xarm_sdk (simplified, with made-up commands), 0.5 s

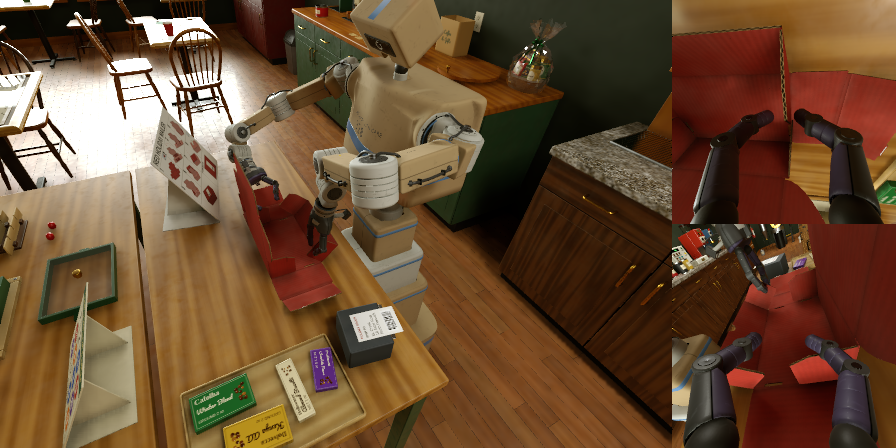R 410 -113 100, -11 94 -31, 94 0 -35, 49, tips 0 -34 146, 0 32 147. L 346 130 81, 17 -12 -98, 3 99 -12, 22, tips 0 20 146, 0 -19 147. Base. Camera 624 819 825, -34 -67 -66, -90 44 2
right.set_servo_cartesian([410.5, -113.3, 99.7, -131.4, -62.1, 44.6])
right.set_gripper_position(332)
right.move_thumb(0.0, -33.6, 146.1)
right.move_index(0.0, 32.3, 146.7)
left.set_servo_cartesian([345.6, 130.3, 81.1, -173.1, 10.1, 179.4])
left.set_gripper_position(150)
left.move_thumb(0.0, 19.6, 145.9)
left.move_index(0.0, -19.2, 146.6)
base.move(0.0, 0.0, 0.0)

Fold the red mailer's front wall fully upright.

right.set_servo_cartesian([409.1, -113.2, 93.4, -129.6, -60.8, 43.1])
right.set_gripper_position(436)
right.move_thumb(0.0, -33.5, 146.2)
right.move_index(0.0, 48.6, 146.7)
left.set_servo_cartesian([345.7, 130.5, 70.2, -173.1, 10.1, 179.3])
left.set_gripper_position(106)
left.move_thumb(0.0, 14.6, 145.9)
left.move_index(0.0, -14.2, 146.6)
base.move(0.1, -0.1, 0.0)
